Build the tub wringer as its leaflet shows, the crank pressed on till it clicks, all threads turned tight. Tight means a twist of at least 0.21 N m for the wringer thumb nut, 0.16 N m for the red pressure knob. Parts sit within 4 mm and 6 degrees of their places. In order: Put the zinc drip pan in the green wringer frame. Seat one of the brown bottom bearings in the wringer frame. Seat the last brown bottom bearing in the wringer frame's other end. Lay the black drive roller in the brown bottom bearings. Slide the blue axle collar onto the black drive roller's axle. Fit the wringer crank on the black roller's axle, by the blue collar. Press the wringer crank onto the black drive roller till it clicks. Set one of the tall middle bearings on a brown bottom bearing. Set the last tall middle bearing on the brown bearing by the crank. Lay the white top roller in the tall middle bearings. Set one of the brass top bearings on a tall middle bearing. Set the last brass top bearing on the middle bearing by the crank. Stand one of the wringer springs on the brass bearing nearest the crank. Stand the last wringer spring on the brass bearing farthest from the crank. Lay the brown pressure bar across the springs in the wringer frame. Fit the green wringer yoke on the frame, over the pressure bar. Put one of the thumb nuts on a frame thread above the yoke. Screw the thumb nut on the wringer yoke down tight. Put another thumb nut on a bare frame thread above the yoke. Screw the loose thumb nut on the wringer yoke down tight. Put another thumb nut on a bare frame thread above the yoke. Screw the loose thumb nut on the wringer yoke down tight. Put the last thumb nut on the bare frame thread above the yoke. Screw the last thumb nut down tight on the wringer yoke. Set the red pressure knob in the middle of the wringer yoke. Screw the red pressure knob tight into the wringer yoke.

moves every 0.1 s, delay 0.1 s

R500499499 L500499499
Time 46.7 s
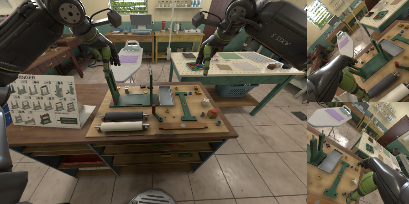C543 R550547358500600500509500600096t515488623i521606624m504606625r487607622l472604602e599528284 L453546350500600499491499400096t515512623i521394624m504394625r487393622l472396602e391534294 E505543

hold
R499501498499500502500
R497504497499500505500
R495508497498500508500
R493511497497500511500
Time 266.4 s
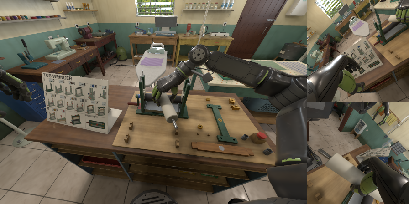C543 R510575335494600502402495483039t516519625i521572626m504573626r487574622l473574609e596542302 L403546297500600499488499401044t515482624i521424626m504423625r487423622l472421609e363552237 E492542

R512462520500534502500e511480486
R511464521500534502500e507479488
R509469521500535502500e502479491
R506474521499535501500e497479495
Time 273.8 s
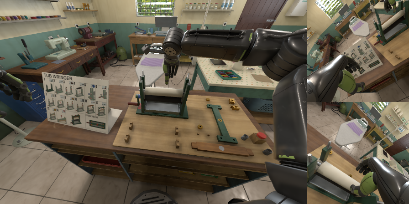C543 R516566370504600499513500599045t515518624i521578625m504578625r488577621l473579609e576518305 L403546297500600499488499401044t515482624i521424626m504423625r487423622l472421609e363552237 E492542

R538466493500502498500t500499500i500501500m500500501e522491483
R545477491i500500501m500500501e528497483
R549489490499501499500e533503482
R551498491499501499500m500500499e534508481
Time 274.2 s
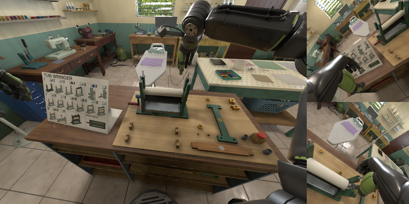C543 R533553367506600499516500599043t515518624i521577626m504577626r488577621l473579609e586513297 L403546297500600499488499401044t515482624i521424626m504423625r487423622l472421609e363552237 E492542

R549511492500502499500
R544523492500502498500
R534534493
R524542495499501499500
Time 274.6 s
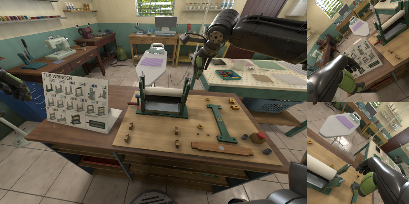C543 R553559364508600499518500598043t515518624i521576626m504577625r488577621l473579609e600519289 L402545297500600499488499401044t515482624i521424626m504423625r487423622l472421609e363552237 E492542

R517548497499502499500e514519496
R514549497e510517498
R512549497500501499500e509518499
R512547496500501499500e507518500
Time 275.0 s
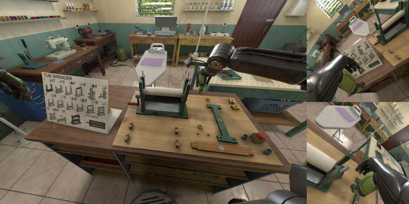C543 R560580362509600497520501598044t515518624i521576626m504577625r488577621l473579609e607527287 L402546297500600499488499401044t515482624i521424626m504423625r487423622l472421609e363552237 E492542

R510539497500501499500e505514500
R508528498
R504514498
hold
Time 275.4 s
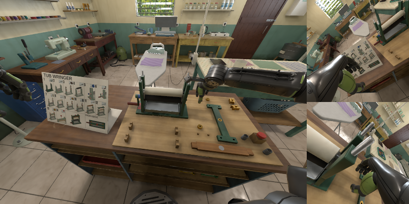C543 R564596361510599497521501598044t515518624i521576626m504577625r488577621l473579609e609534287 L402545297500600499488499401044t515482624i521424626m504423625r487423622l472421609e363552237 E492542

R500499499
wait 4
R500499499
hold
hold
hold
B497494504
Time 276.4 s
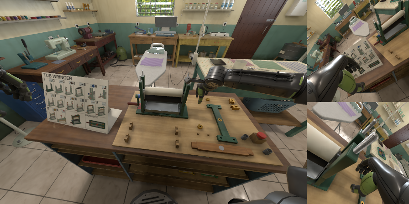C543 R564596361510599497521501598044t515518624i521576626m504577625r488577621l473579609e610534287 L402546297500600499488499401044t515482624i521424626m504423625r487423622l472421609e363552237 E492542

B493483511
B488470519
B484459525
B481451530
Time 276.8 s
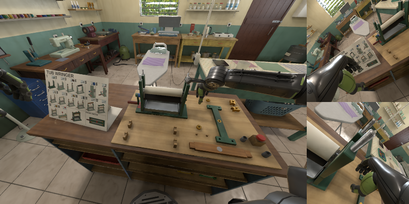C543 R565596361511599497521501598044t515518624i521576626m504577625r488577621l473579609e611534285 L404546297501600499488499401044t515482624i521424626m504423625r487423622l472421609e363552239 E492542

B479445534
R499499501 B478441537
B478441537
B478444536
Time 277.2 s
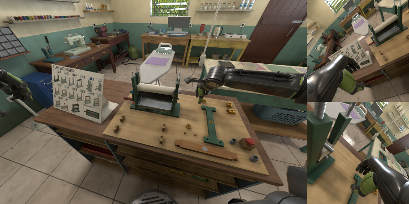C543 R564596362510599497521501598044t515518624i521576626m504577625r488577621l473579609e607534286 L403545297500600499488499401044t515482624i521424626m504423625r487423622l472421609e359552241 E492542

B480449532
B483456527
B487465521
B491477514
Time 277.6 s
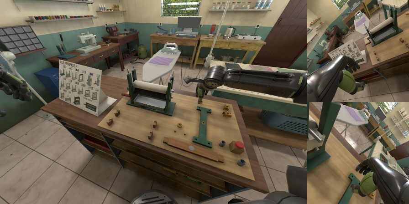C542 R563596362510599497521501598044t515518624i521576626m504577625r488577621l473579609e607534288 L402545297500600499488499401044t515482624i521424626m504423625r487423622l472421609e360552240 E492542

B496490507
hold
hold
hold
